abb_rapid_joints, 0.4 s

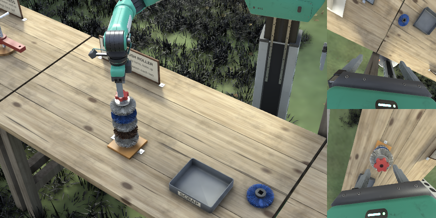R joints 40 58 -32 91 -114 102 89, 582 -493 314, 0 0 -100, -95 -31 0, 68. L joints 96 57 -84 122 99 -98 66, 475 249 486, 0 0 -100, 0 -100 0, 110. Torso joints 854. Camera 1862 149 1518, -69 -26 -68, -32 95 -3
T_ROB_R: MoveAbsJ [40.1,58.0,-32.1,90.7,-114.1,101.6,89.3], vmax, fine, tool0;
T_ROB_R: g_MoveTo 67.8;
T_ROB_L: MoveAbsJ [96.3,57.2,-83.8,122.1,99.0,-97.8,65.7], vmax, fine, tool0;
T_ROB_L: g_MoveTo 110.0;
Set_torso [854.3];

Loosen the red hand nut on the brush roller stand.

T_ROB_R: MoveAbsJ [37.0,55.9,-29.2,89.9,-117.4,101.5,120.8], vmax, fine, tool0;
